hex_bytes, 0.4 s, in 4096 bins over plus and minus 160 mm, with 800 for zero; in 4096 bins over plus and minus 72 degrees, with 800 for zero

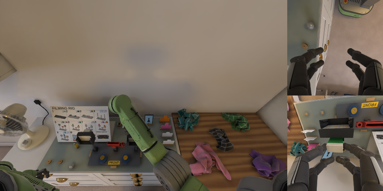R -55 597 343, 17 97 14, -98 17 3, 33, tips 18 -24 147, 18 25 147, -18 8 143, -18 -10 143. L -547 747 81, 0 100 0, 16 0 -99, 59, tips 18 38 146, 18 -37 147, -18 -37 147, -18 37 147. Base. Camera 885, 0 70 72, 100 0 0

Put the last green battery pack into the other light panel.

81A80C8497F38007F4DA48007E280680082680C8008218098007DF809800800800800800800894800800800800800800800800800800800800800800800
